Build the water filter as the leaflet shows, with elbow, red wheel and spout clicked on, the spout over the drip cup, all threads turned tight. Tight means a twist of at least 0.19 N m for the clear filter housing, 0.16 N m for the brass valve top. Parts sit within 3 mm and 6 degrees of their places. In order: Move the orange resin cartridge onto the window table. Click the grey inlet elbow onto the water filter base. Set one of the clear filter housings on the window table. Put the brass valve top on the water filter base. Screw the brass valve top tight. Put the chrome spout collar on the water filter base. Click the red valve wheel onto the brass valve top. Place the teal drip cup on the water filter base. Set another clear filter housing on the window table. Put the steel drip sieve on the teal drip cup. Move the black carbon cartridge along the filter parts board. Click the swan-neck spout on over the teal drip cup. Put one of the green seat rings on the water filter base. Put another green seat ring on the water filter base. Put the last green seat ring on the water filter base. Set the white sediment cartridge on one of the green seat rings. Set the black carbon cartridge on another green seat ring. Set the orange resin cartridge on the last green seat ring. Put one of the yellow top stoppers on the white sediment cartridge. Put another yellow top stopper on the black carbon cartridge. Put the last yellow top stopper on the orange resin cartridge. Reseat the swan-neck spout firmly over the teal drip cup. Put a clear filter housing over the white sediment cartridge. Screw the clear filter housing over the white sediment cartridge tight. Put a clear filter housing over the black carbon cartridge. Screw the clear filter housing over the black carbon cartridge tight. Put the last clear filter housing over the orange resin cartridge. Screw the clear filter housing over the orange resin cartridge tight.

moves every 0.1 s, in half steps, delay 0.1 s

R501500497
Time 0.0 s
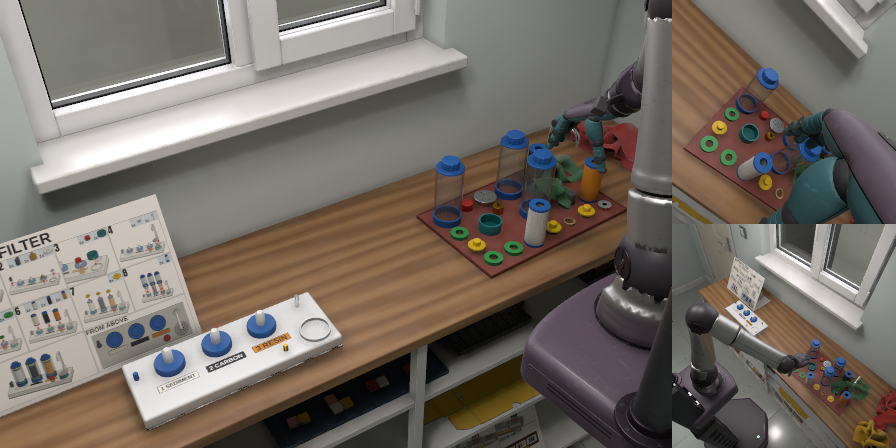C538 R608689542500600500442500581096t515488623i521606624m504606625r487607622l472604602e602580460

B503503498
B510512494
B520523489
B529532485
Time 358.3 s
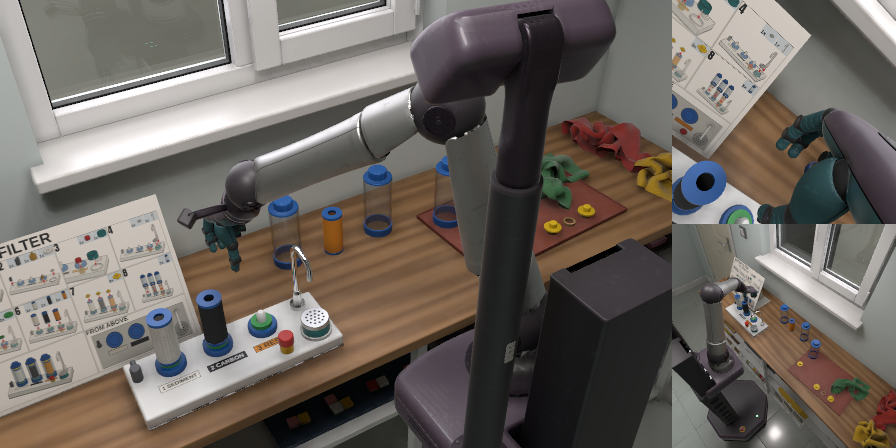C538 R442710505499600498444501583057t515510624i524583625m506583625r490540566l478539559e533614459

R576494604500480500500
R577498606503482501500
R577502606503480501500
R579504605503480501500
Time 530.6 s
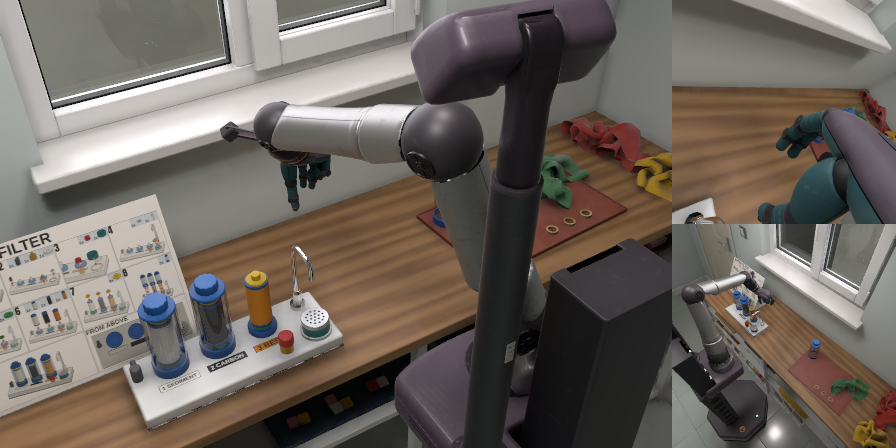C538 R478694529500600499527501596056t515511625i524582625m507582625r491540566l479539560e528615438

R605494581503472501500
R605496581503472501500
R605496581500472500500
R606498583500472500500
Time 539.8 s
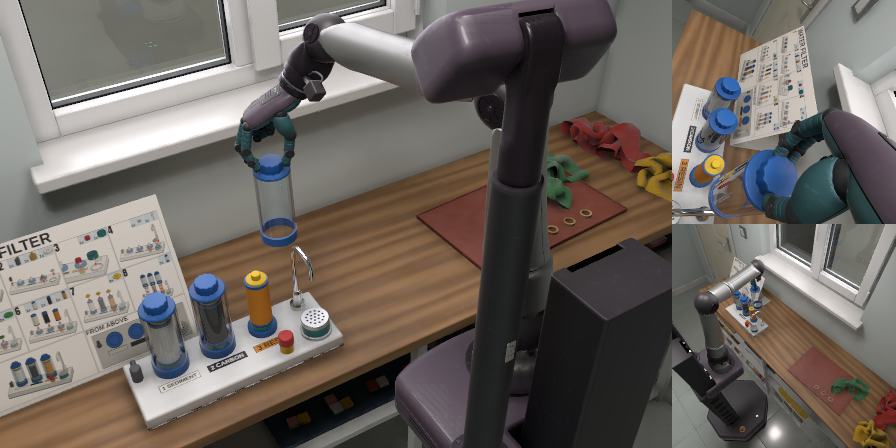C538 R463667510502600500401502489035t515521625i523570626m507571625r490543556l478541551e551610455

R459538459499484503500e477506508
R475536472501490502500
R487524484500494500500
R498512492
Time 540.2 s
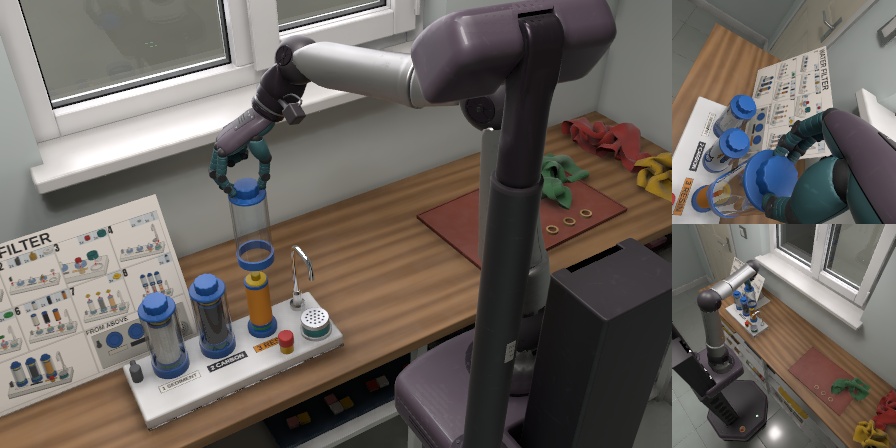C538 R453674502501600500402501479035t515521625i523570626m507571625r490543556l478541551e547611457

hold
R503500498
hold
hold
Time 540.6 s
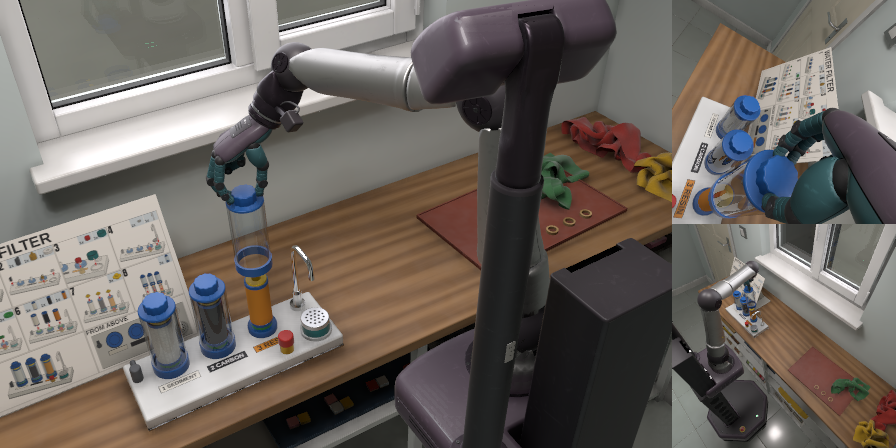C538 R453675501502600500403502477035t515521625i523570626m507571625r490543556l478541551e547611457

hold
hold
R504496500
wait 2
R504512500498500501500
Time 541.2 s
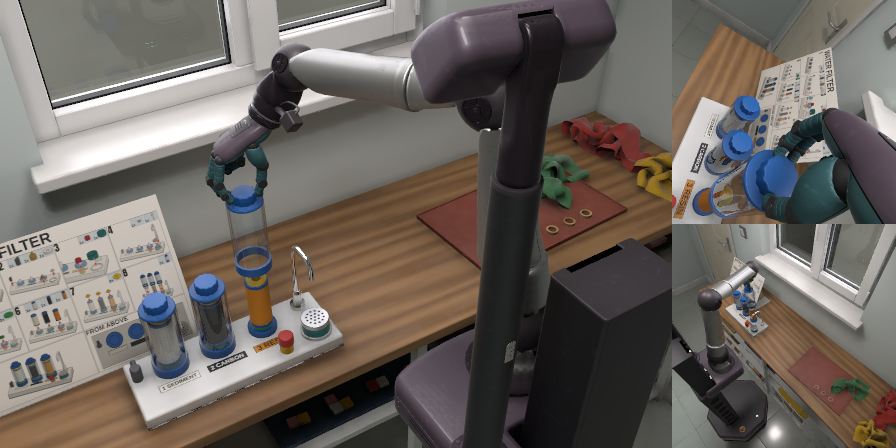C538 R453675501502600500403502477035t515521625i523570626m507571625r490543556l478541551e547611457

R506528499
R506550499
R504562500498500501500
R504572500
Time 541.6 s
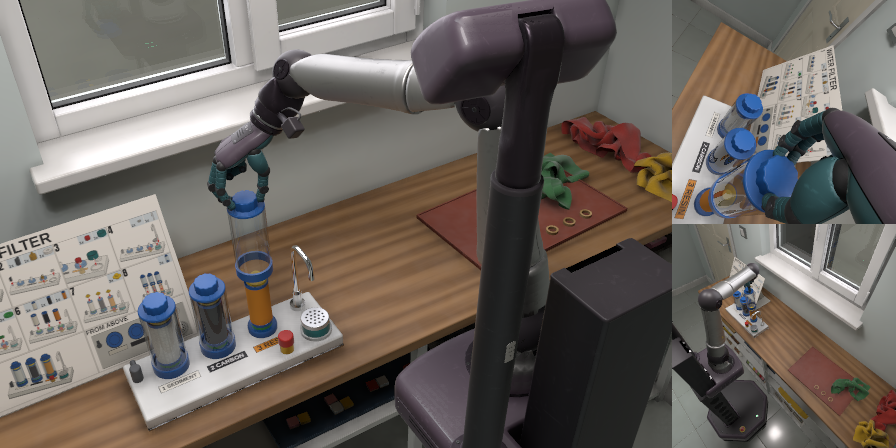C538 R453680501501600500403501477035t515521625i523570626m507571625r490543556l478541551e546611458

R504574500
R503574498
R503574498
R503574498
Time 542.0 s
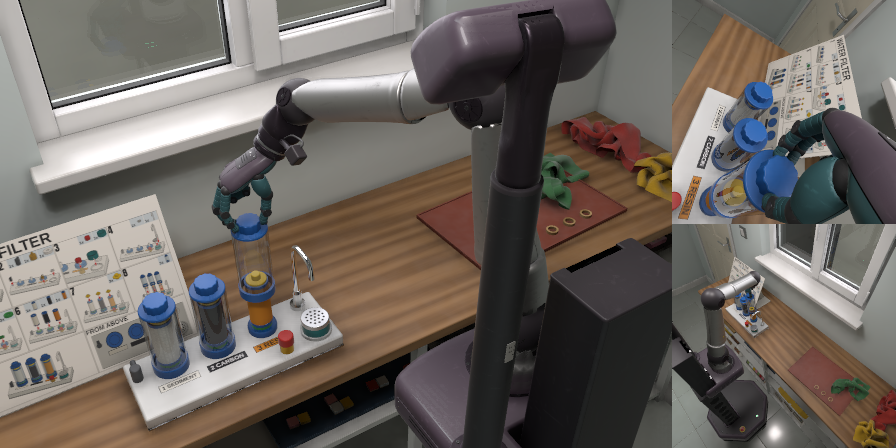C538 R453693502501600499403501477035t515521625i523570626m507571625r490543556l478541551e544612461

R503572498t500512497i500494498m499495499
R504570500
R504562500
R504552500
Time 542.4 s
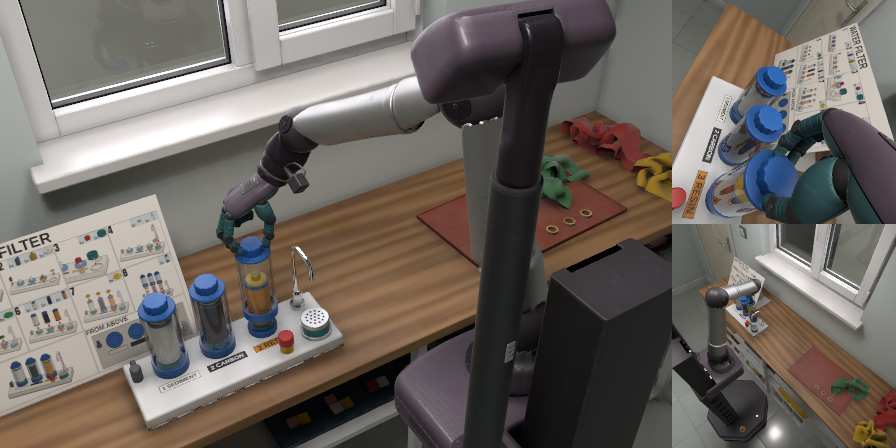C538 R453706501501600499403501477035t514521624i524570625m506571625r490543556l478541551e541614465

R503538498
R502522499
R502508499
hold
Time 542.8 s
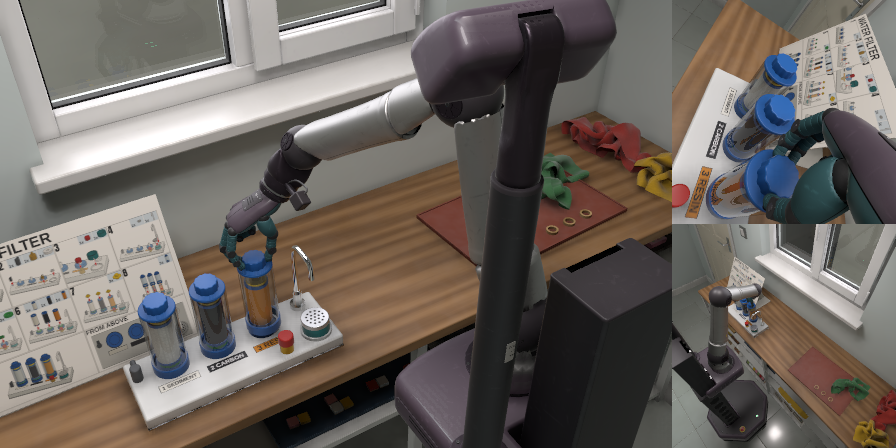C538 R453713501501600499403501477035t514521624i524570625m506571625r490543556l478541551e539615468

hold
R501506502500528500500t502515498i499493499m500494499
R501506502500556500500t502516497m500493498
R500506500500574500500
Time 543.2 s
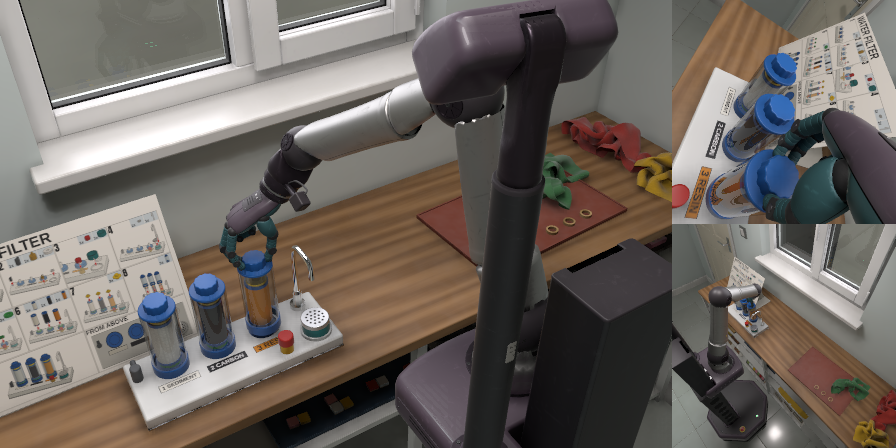C538 R453713502501600499402501481034t514521624i524570625m506570625r490543556l478541551e540615467

R502502499500580500500i499492498
R503498501500582500500
R503498501500578500500
R503498501501572502500
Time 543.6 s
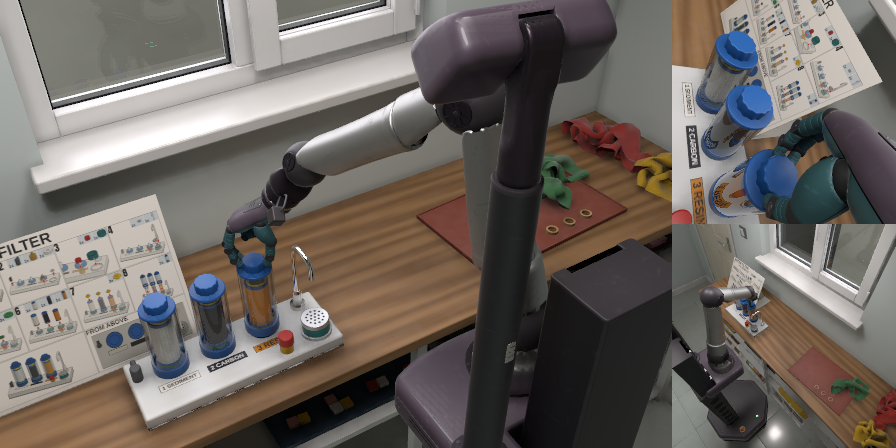C538 R453714502501600498403502526034t514521624i524570625m506570625r490543556l478541551e540612458

R502498499503568501500
R502498499500566500500
R502498499500570500500
R503498501500578500500
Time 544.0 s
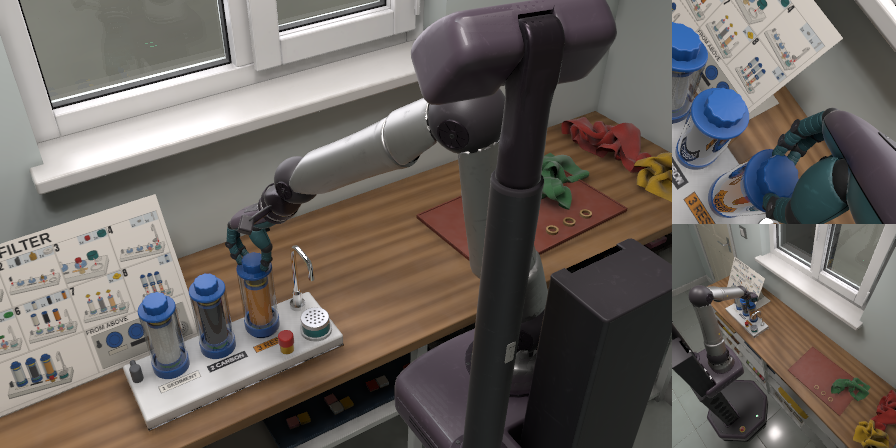C538 R453714502500600498422501563034t514521624i525570625m506570625r490543556l478541551e536612446

R503498501502584499500
R503496501503594501500
R503496501503610501500
R503496501503626501500
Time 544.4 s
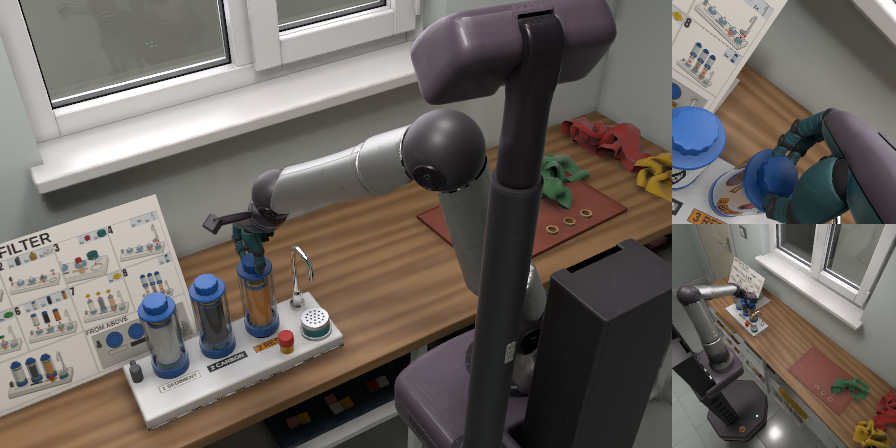C538 R453714502499600498460502592034t514521624i525570625m506570625r490543556l478541551e526616431

R503496501502634499500
R503496501500638500500
R503498501500638500500
R503498501500638500500
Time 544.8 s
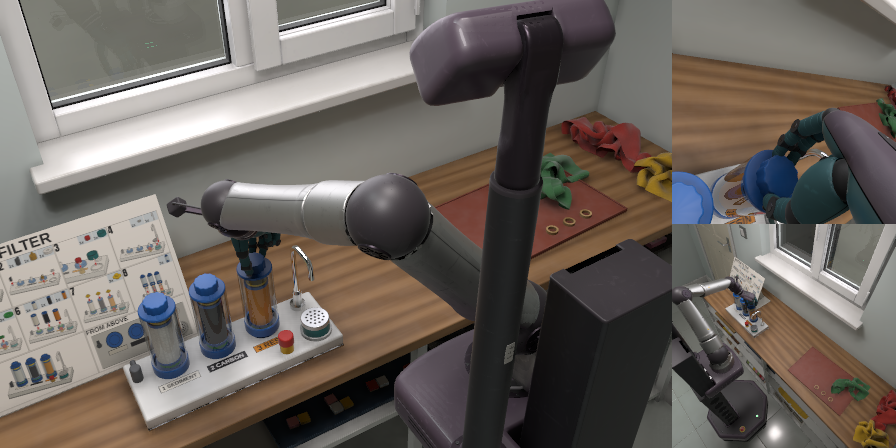C538 R453714502498600500534501594034t514521624i525570625m506570625r490543556l478541551e508631418

R503498501500638500500t504516497
R503498501498630501500
R503498501497608499500
R503498501496578500500
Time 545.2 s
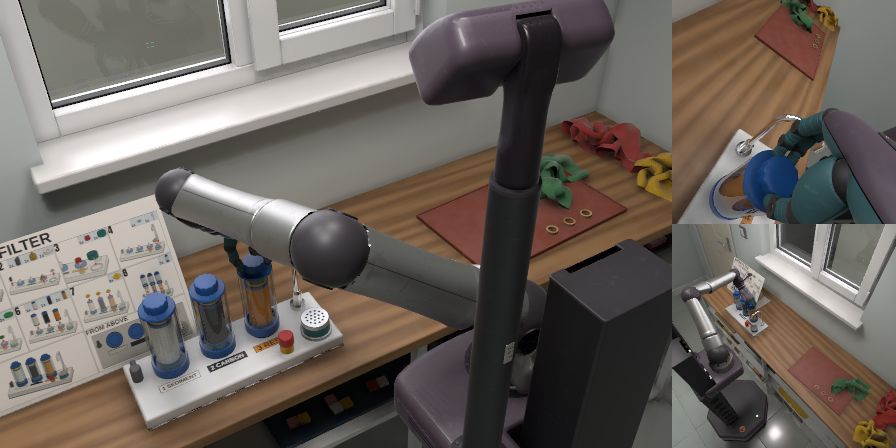C538 R453714502498600503592500540034t514521624i524570625m506571625r490543556l478541551e491646425

R503498501496544500500
R503496501497520502500
hold
hold
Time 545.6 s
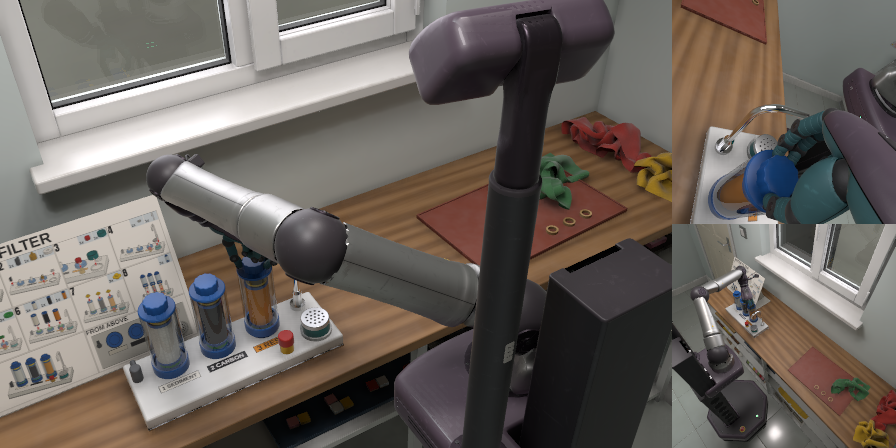C538 R453714502500600502600500507034t514521624i524570625m506571625r490543556l478541551e486650433

hold
Rt502509498i499495499m500495498
Rt500502500i500499500m500499500
R503494501t500498500i500502500m500502500
R503494501500496500500t500496500i500504500m500504500
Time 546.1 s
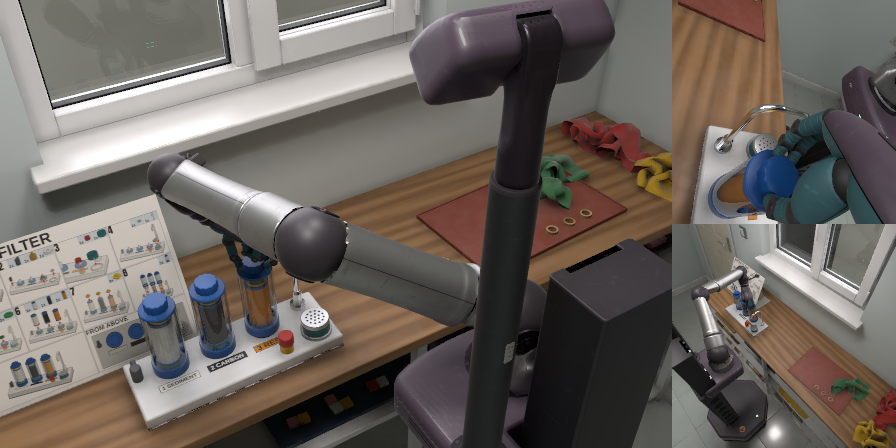C538 R453714502499600501600501506036t514520624i525571625m506572625r490543556l478541551e486650434

R502492499500472500500t501493500i500508500m500508500r500499501l500499501
R502494499500440500500t501491500i500509500m500510500r500499502l501497503
R501494497500406500500t501494500m500507500r500498506l500499504
R502496499499380498500i499504500r500499504l500499503
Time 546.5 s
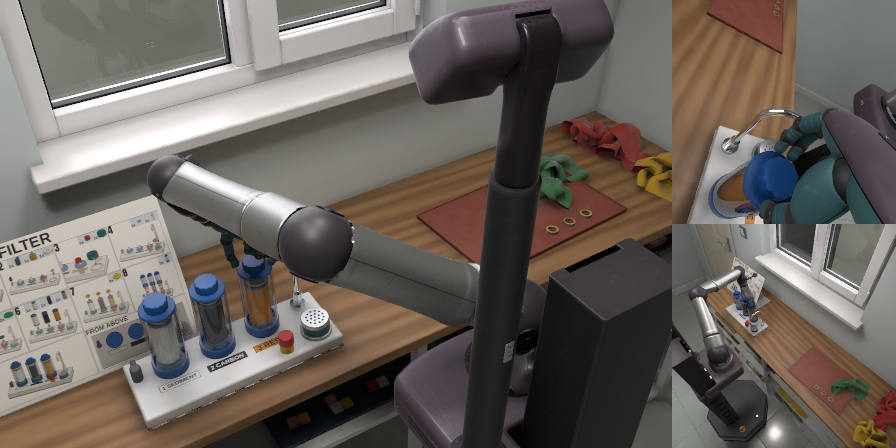C538 R453713502499600501594501534054t515512624i525580625m506582625r490542558l479539553e490646428

R502498499499366498500l500501504
R503500498501360497500r500498503l501499504
R503500496502358499500t500501500r500498503
R503500496502358499500r500499503l501499502
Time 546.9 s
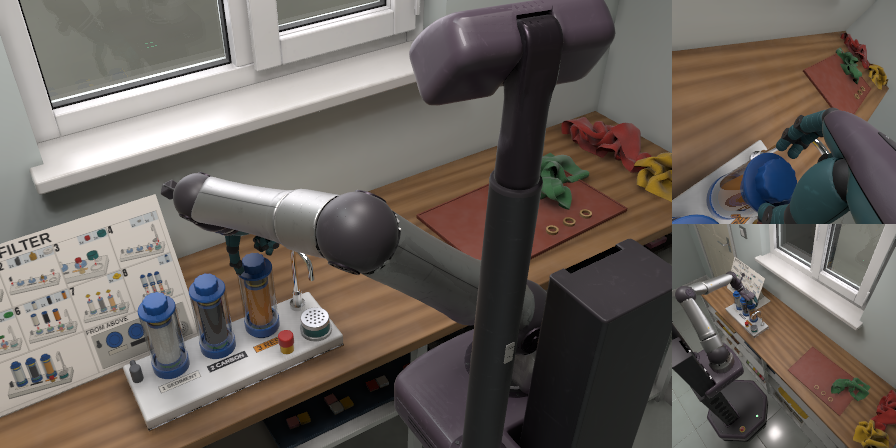C538 R453713502500600499550501586056t515511624i524582625m506582625r490540562l479539557e501636420

R503502496500358500500r500500502l500500502
R503504496500362500500
R503502496501380502500r500501501
R503500496502400503500r500501501
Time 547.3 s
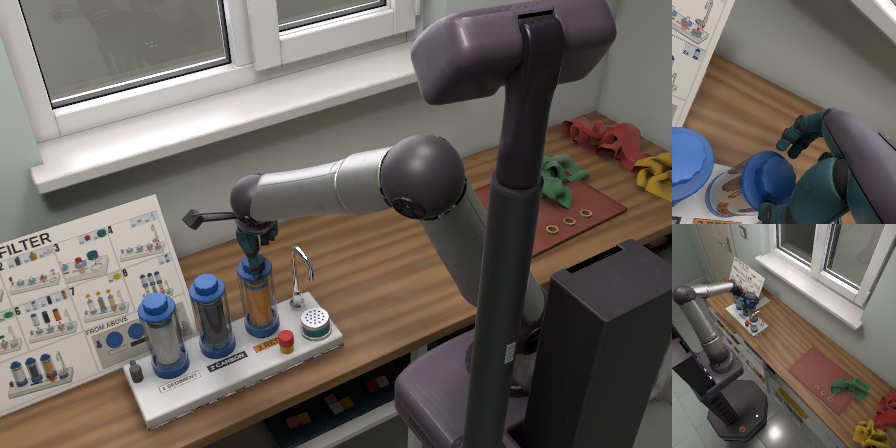C538 R453714502501600499471502596055t515512624i524582625m506582625r490539565l479539560e521620426

R501498497502414503500
R501496497501422502500e558476582
R502496499501428502500e546484575
R504496500499430503500e536490569
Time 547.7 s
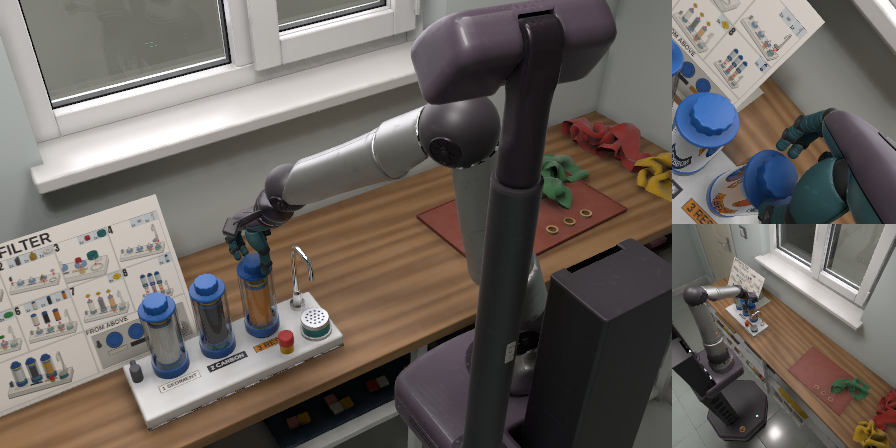C538 R453714502501600500427501568055t515512624i524582625m506582625r490540566l479539560e533613441

R504498500499432503500
R503498501499430503500
R502498499498424501500
R502496499498414501500
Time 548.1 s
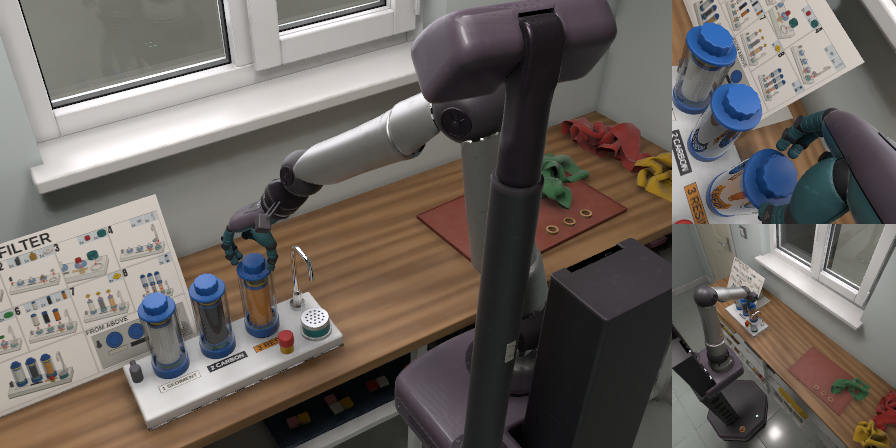C538 R453714502501600500406501533055t515512624i524582625m506582625r490540566l479539560e539612453

R502496499497406504500
R502496499497388504500
R502498499497374502500
R503498501497364502500e452552598
